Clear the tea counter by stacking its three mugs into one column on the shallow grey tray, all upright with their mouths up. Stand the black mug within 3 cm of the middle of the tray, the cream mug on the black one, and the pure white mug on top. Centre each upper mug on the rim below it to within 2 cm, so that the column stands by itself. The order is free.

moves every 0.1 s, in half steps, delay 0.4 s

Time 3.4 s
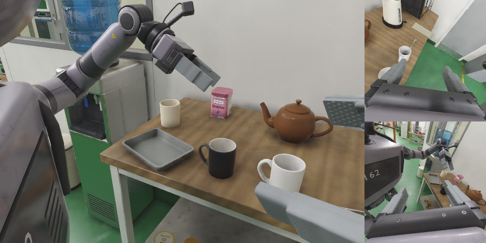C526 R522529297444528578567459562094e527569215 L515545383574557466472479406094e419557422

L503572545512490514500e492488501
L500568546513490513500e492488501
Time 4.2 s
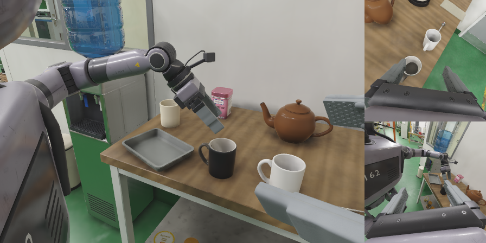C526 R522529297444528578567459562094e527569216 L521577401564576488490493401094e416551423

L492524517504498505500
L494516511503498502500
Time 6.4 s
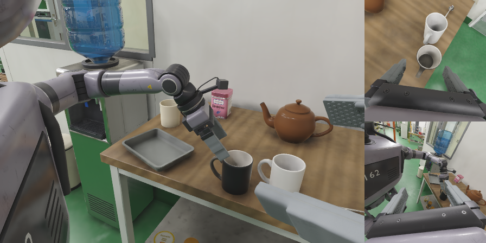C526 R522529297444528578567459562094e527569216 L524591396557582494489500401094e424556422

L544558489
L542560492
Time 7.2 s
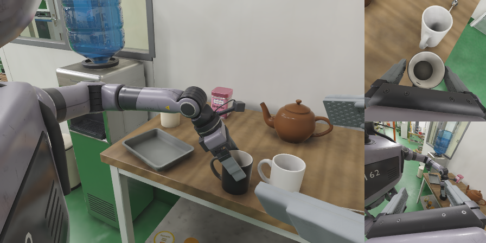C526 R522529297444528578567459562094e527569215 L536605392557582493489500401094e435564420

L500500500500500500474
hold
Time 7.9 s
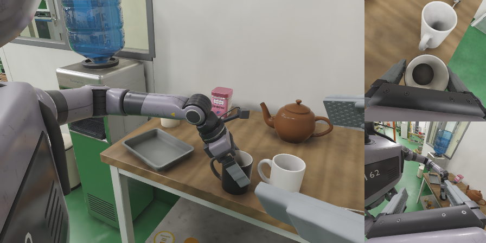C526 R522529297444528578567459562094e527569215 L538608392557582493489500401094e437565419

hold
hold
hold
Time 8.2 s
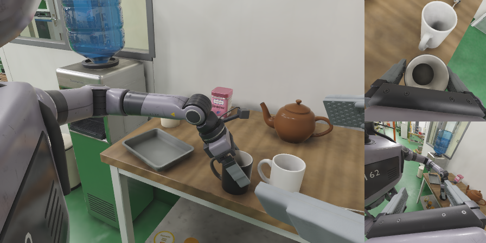C526 R522529297444528578567459562094e527569215 L538608392557582493489500401094e437565419

L500476500
L499452502
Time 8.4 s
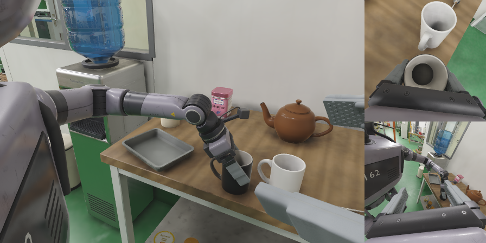C526 R522529297444528578567459562094e527569215 L538608392557582493489500401083e437566419

L495430504
L483430512
L457444532500496500500
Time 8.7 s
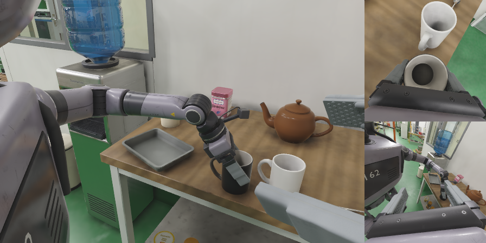C526 R522529297444528578567459562094e527569215 L538608392557582493489500401083e437565419

L431464553500492500500
L414480565500488500500
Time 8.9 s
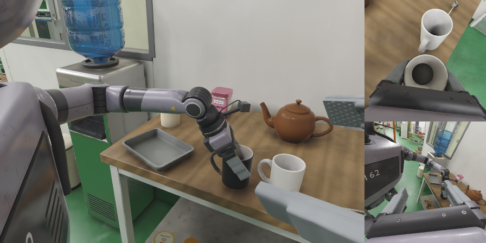C526 R522529297444528578567459562094e527569216 L538602392557582494489500401083e437564419

L409488571500486500500
L408496573502486501500
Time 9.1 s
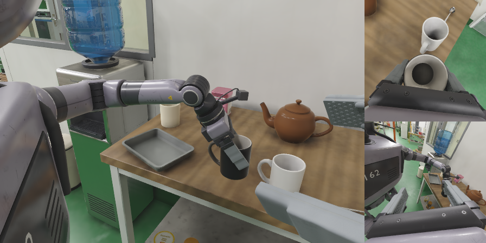C526 R522529297444528578567459562094e527569216 L535595394557582494489500401083e436562420

L408498573502486501500
L407502570502486501500
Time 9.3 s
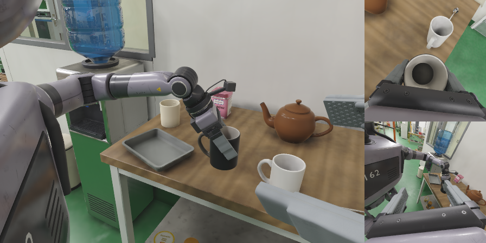C526 R522529297444528578567459562094e527569216 L527592400557582496493500400083e429558422

L405504573501486498500
L405508573500486500500
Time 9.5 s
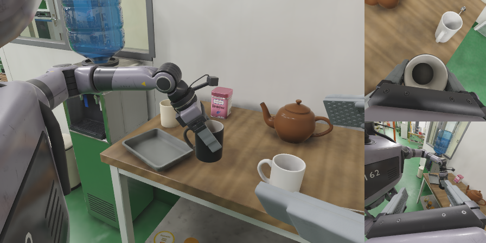C526 R522529297444528578567459562094e527569215 L517592408557582499498500400083e417553423

L408510573502486501500e433450463
L418514566502490501500
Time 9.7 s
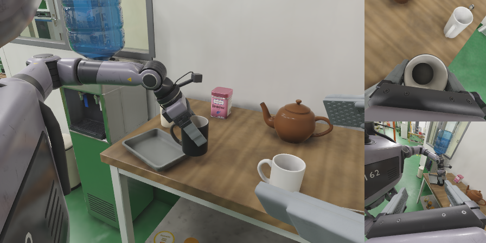C526 R522529297444528578567459562094e527569215 L508592415557582502503500400083e406546422

L429518556502494501500
L450522537
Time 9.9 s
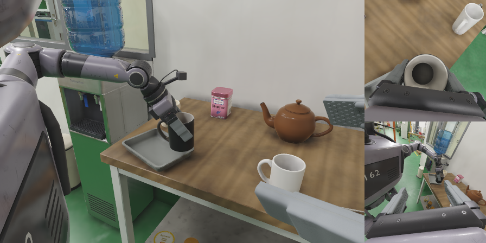C526 R522529297444528578567459562094e527569216 L498593423557582505509500400083e397538418

L474522520
L491514505
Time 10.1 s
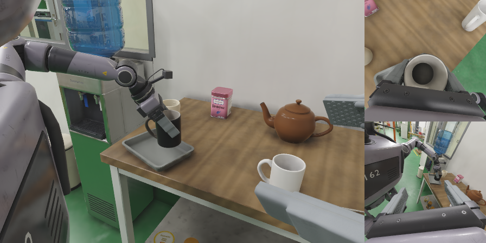C526 R522529297444528578567459562094e527569215 L488595430557582507513500401083e389532414

L497504500
hold
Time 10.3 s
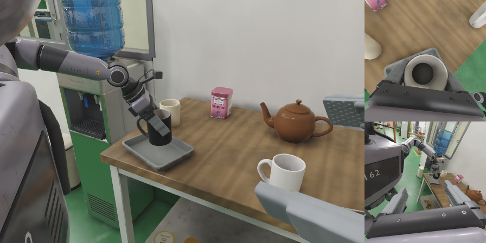C526 R521529297444528578567459562094e527569215 L481597435556582508515500401083e385529411

L500498500
L500502500
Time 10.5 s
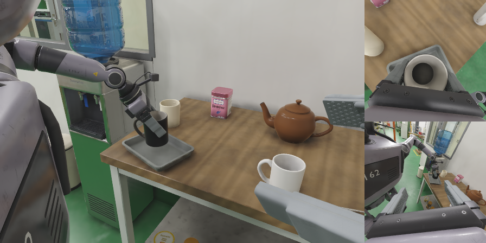C526 R522529297444528578567459562094e527569215 L480599437556582508515500401083e384529410

L498514499499500502500
L498528499
L498532499498500503500
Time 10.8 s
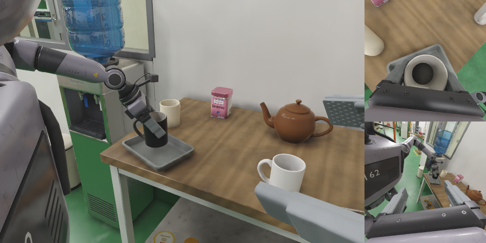C526 R522529297444528578567459562094e527569215 L479599437556582508515500401083e384529410

L497526500
L497520500
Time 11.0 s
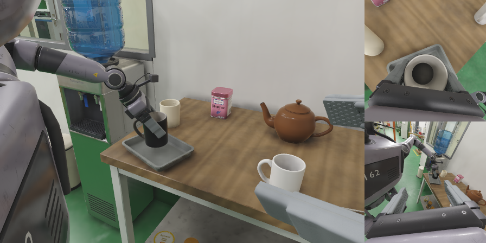C526 R522529297444528578567459562094e527569215 L480600437556582508515500401083e384529411

L500516500
hold
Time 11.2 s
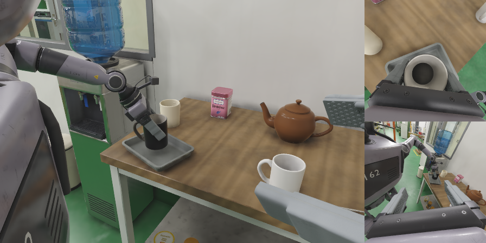C526 R522529297444528578567459562094e527569215 L479603437556583508515499401083e385529411

hold
L498498499
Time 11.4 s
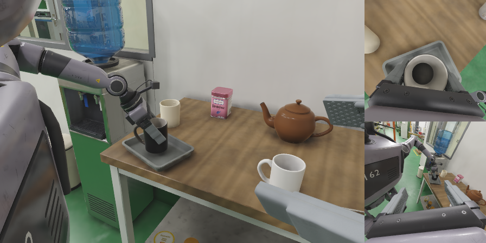C526 R522529297444528578567459562094e527569215 L479606437555583507515499401083e386530412

hold
hold
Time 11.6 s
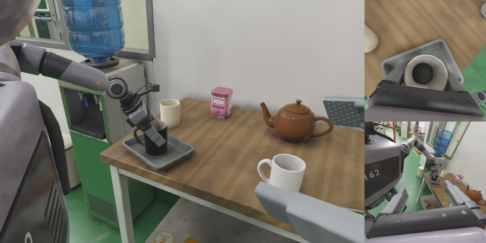C526 R522529297444528578567459562094e527569215 L479608437555583507515499401083e386530412

L500502500
L500504500
hold
